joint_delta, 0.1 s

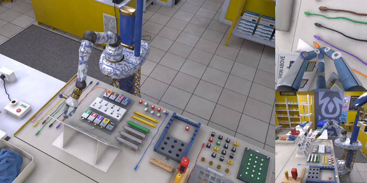R joints 5 50 13 95 71 -19 114, 720 -1 898, 65 -15 -75, -73 15 -66, 0, tips 0 -5 148, 6 4 149, -6 4 149. Torso joints 573. Base. Camera 1536 928 2382, -62 -29 -72, -46 88 4

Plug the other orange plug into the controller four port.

R511487497476752544209511t500515492i481488487m518489488 B500500500
